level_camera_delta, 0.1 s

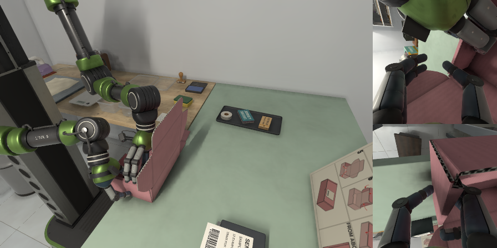R -213 558 394, 41 91 4, 27 -17 95, 7, tips 0 -9 142, 12 16 145, -12 15 145. L -170 467 373, -20 57 -80, 14 82 56, 30, tips 0 24 146, 12 -23 147, -12 -23 147. Base. Camera 588, -3 59 80, 100 4 0

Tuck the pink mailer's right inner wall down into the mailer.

R500501500500500500493t500513494i500489496m500486495 L502505500500500500499t500500500i500501500m500500501 B500500500
